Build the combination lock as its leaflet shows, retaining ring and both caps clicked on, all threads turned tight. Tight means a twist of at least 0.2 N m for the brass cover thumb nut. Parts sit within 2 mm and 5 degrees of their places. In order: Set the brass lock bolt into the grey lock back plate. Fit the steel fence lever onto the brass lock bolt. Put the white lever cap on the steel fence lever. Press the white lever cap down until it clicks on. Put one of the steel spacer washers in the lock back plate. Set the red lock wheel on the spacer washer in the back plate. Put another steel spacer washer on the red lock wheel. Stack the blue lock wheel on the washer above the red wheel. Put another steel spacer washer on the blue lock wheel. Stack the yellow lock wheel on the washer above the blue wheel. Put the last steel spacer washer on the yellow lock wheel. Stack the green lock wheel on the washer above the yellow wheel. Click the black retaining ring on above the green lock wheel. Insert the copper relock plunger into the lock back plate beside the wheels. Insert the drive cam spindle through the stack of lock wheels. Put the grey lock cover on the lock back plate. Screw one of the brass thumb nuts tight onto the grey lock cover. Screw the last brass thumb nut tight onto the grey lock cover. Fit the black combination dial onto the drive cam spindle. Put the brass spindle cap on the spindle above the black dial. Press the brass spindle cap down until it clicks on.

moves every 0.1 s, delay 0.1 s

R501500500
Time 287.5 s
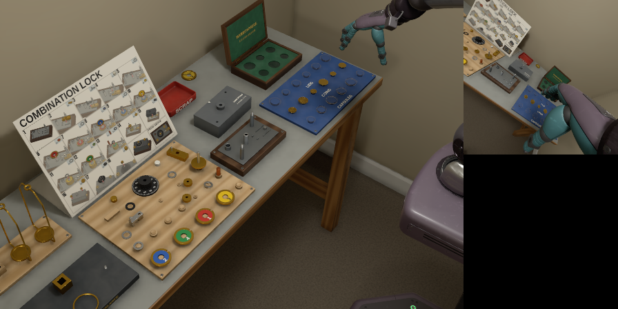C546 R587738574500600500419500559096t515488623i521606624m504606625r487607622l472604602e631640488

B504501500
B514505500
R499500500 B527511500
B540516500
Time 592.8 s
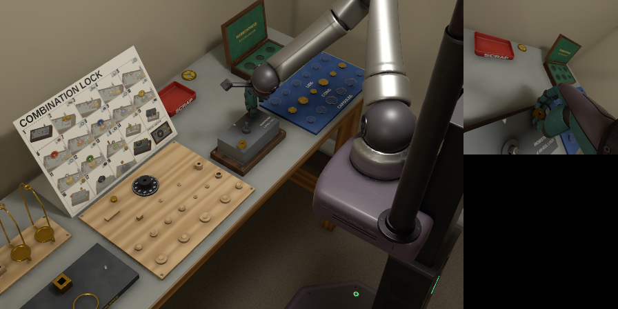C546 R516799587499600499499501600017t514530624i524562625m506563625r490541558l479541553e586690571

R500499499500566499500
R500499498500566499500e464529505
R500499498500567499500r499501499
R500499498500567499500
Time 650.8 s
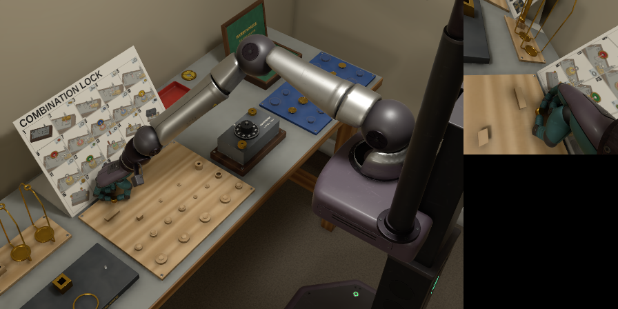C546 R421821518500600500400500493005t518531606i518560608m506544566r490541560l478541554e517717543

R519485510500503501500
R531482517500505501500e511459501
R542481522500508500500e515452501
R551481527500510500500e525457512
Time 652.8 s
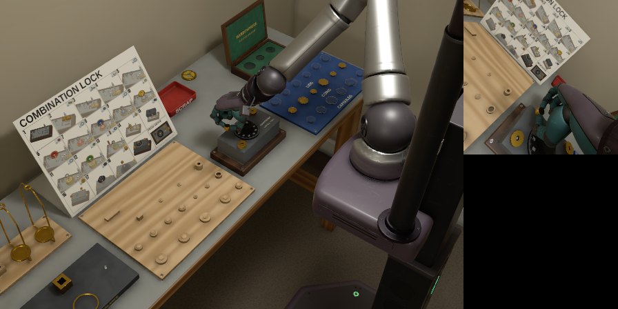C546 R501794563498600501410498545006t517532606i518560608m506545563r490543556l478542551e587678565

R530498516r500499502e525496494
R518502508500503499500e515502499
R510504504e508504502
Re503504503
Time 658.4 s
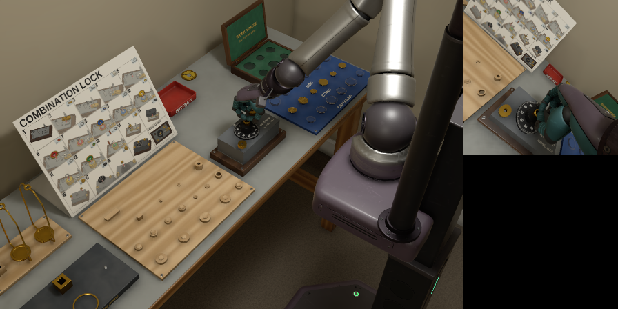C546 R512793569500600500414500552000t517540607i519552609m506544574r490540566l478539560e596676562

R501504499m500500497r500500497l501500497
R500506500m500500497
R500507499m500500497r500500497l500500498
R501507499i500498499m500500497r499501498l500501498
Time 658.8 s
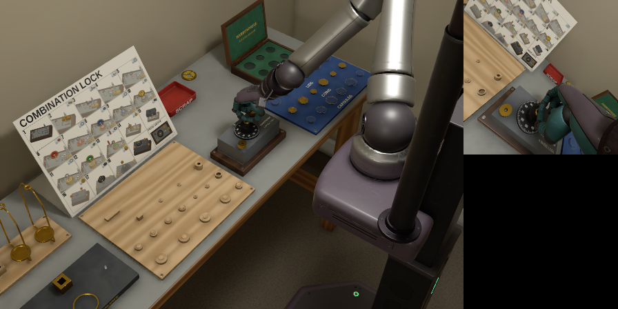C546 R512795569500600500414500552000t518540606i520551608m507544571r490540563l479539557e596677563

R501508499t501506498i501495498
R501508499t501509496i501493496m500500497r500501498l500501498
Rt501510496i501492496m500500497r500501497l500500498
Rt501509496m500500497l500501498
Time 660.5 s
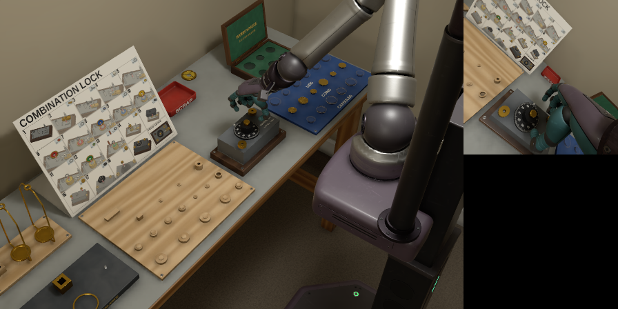C546 R514786568500600500414500552042t514507616i515586616m507543574r490540566l478539557e595666555

R524469479l501500502e513465451
R522475482e509471457
R517482486e506479466
R511489491
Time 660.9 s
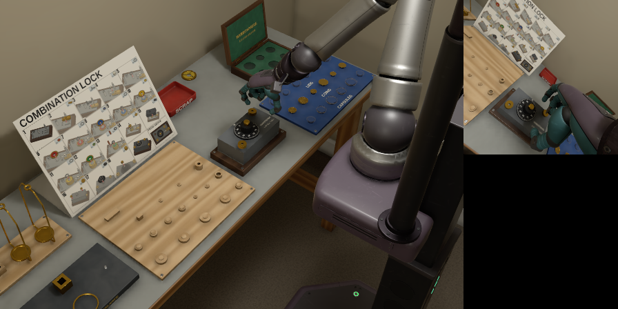C546 R521775562500600500414499552040t515509615i515584617m507543575r490540566l479539559e600654539

R506495495
hold
hold
hold
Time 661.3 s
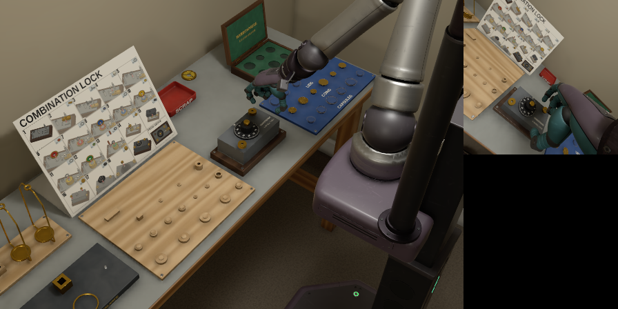C546 R524772560500600500414500552040t515509615i515584617m507543575r490540566l479539559e601651533

hold
hold
hold
hold
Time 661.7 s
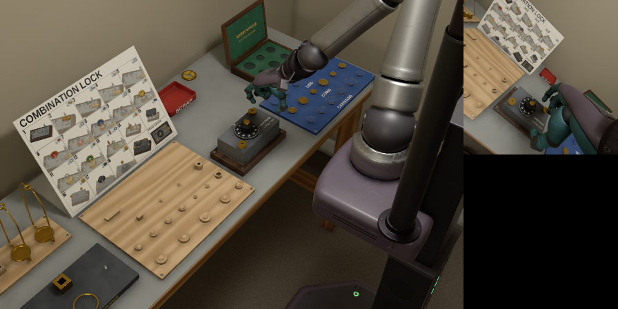C546 R524772560500600500414500552040t515509615i515584617m507543575r490540566l479539559e601651533

hold
hold
hold
hold
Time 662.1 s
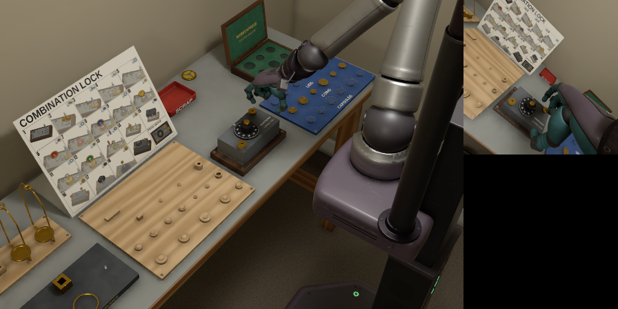C546 R524772560500600500414500552040t515509615i515584617m507543575r490540566l479539559e601651533

done
